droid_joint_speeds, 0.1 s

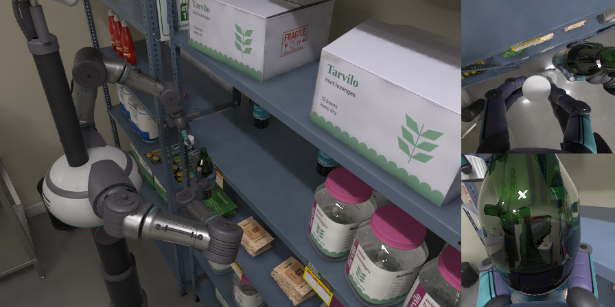R joints 78 48 69 134 -35 49 16, 337 -18 64, 73 68 -6, 68 -73 0, 34, tips 0 -27 96, 8 19 96, -8 19 96. L joints 170 -10 19 112 9 -39 80, 317 56 145, 25 -11 -96, -42 -91 -1, 23, tips 0 16 95, 8 -18 96, -8 -18 96. Torso joints 672. Camera -101 -824 837, 43 66 -61, 84 -54 1

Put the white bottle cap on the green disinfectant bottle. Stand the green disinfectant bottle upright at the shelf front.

[-0.41, 0.02, -0.09, -0.16, -0.72, -0.18, 0.26, 0.76, 0.000, 0.000, 0.000, 0.000, 0.000, 0.000, 0.000, 0.000, 0.000, 0.01, 0.09, 0.50, -0.09, -0.48, -0.13, 0.66, 0.90, 0.000, 0.000, 0.000, 0.000, 0.000, 0.000, 0.000, 0.000, 0.000, 0.000]
